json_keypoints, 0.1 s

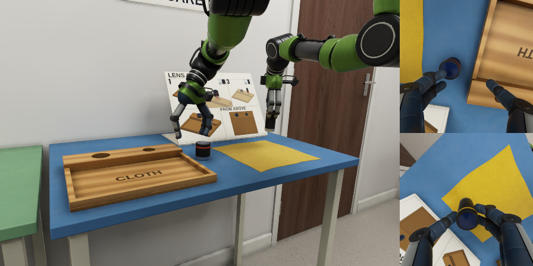R 446 -400 126, 0 0 -100, -67 74 0, 27, tips 0 -22 145, 12 22 147, -12 22 146. L 521 -75 89, -1 0 -100, 18 98 0, 72, tips 0 45 145, 12 -44 146, -12 -44 146. Base. Camera -50 468 268, 68 -69 -22, -71 -71 2
{"right": {"points": [445.9, -400.5, 246.0, 461.5, -417.8, 126.0, 429.8, -382.7, 126.1], "thumb": [0.0, -22.5, 144.9], "index": [11.5, 22.3, 146.7], "middle": [-11.5, 21.6, 146.4]}, "left": {"points": [522.0, -75.6, 209.1, 529.7, -30.2, 89.1, 513.0, -120.7, 89.0], "thumb": [0.0, 45.1, 145.5], "index": [11.5, -44.0, 146.5], "middle": [-11.5, -44.0, 146.5]}, "base": [0.0, 0.0, 0.000]}

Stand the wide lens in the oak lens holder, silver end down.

{"right": {"points": [445.8, -400.6, 246.5, 456.7, -412.4, 126.5, 434.7, -388.1, 126.6], "thumb": [0.0, -9.1, 140.9], "index": [11.5, 10.8, 143.0], "middle": [-11.5, 11.1, 142.9]}, "left": {"points": [511.9, -96.2, 211.2, 534.8, -55.9, 91.3, 489.2, -136.5, 91.2], "thumb": [0.0, 44.8, 145.2], "index": [11.5, -44.4, 146.5], "middle": [-11.5, -44.4, 146.5]}}
